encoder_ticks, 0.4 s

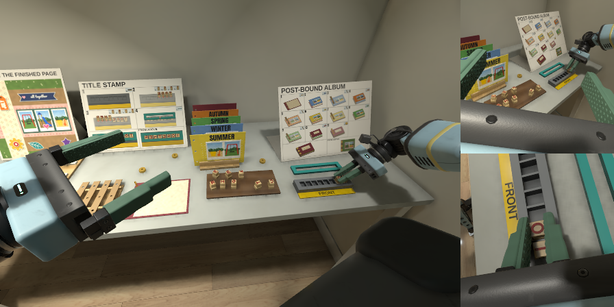R joints 113 82 -120 59 -26 75 -115, 413 -595 841, 25 65 -72, 93 -36 0, 16. L joints 65 15 -25 137 -122 66 1, 418 -11 1161, 38 -92 -7, -92 -37 -9, 110. Torso joints 414. Base. Camera 185 -38 1330, 68 -35 -64, -46 -89 0
3331,2983,682,2719,1754,2898,743,16,2783,2223,1767,3611,657,2803,2059,110,414,0,0,2048

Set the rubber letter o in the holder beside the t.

3328,2983,681,2720,1757,2894,740,29,2784,2223,1767,3612,658,2803,2059,110,413,0,0,2048
